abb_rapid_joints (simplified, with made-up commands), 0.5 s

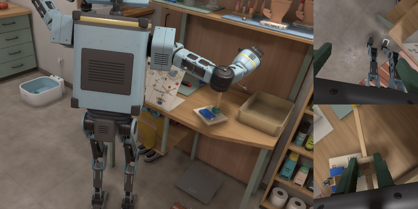R joints 122 128 -94 97 111 -88 116, 190 -650 249, 43 33 -84, 58 -82 -2, 27. L joints -12 135 38 119 -54 74 -131, 379 261 358, 0 0 -100, 0 -100 0, 110. Torso joints 485. Base. Camera -1281 -305 900, 85 4 -53, 10 -99 8
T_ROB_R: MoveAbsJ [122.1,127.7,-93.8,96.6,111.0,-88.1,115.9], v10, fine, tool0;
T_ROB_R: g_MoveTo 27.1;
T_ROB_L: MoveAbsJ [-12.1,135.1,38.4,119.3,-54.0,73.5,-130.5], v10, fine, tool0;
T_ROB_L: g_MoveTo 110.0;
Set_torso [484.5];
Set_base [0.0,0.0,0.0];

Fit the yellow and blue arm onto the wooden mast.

T_ROB_R: MoveAbsJ [118.3,137.8,-85.2,104.0,109.7,-94.1,115.9], v200, fine, tool0;
T_ROB_R: g_MoveTo 20.4;
T_ROB_L: MoveAbsJ [-12.6,135.3,38.4,119.1,-54.1,73.3,-130.5], v10, fine, tool0;
Set_torso [485.5];
